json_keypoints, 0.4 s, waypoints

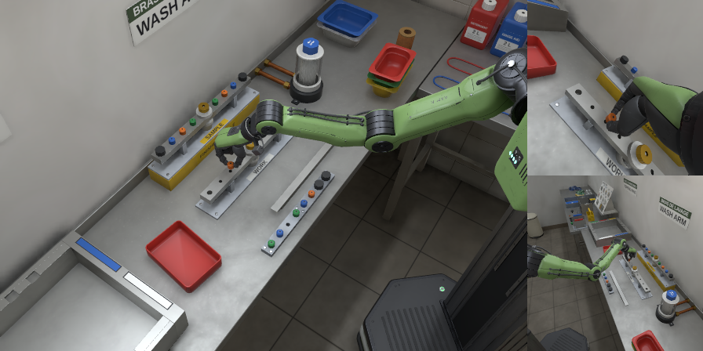R 688 -334 101, 0 0 -100, 90 -43 0, 7, tips 15 30 124, 16 59 126, 6 45 63, -10 43 55. Base. Camera 736 567 1183, -10 -61 -79, -99 14 1
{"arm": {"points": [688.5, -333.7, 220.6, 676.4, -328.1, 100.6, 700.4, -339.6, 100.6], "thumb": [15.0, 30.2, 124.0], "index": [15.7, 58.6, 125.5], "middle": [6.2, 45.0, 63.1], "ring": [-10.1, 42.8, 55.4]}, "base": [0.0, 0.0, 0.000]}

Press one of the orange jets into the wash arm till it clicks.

{"arm": {"points": [688.7, -335.6, 211.7, 680.0, -331.0, 91.7, 698.0, -339.6, 91.7], "thumb": [16.8, 44.8, 119.7], "index": [18.5, 44.2, 120.4], "middle": [6.2, 45.1, 63.0], "ring": [-10.0, 42.0, 55.9]}, "base": [-0.5, 0.0, -0.001]}
